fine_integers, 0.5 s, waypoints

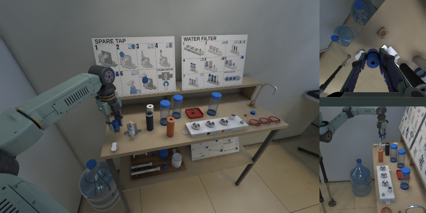R 735 74 100, 0 0 -100, 66 -75 0, 33. Base. Camera 242 -22 517, 80 -20 -57, -25 -97 0
73515,7440,9976,29379,11071,53,3280,0,0,0

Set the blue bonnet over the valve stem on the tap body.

72164,3293,15129,23903,20356,-65,0,16,0,0
